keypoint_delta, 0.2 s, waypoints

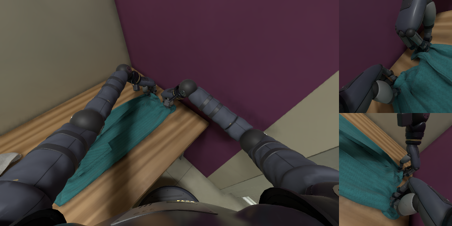R -9 574 460, 0 100 0, -69 0 72, 0, tips 16 39 124, 22 51 126, 3 46 124, -13 47 121, -28 49 109. L -114 592 561, 0 100 1, -88 1 -47, 0, tips 16 -39 123, 22 -58 124, 2 -50 126, -13 -48 122, -28 -50 110. Base. Head -5 54. Camera 609, 0 81 58, 100 0 0

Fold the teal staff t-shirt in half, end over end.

R500501501500500500500500500t505539478i496475487m503491495l500500500 L499507500500499498500499498t504464480i497517493m503514493r500501500l500501500 B500500500
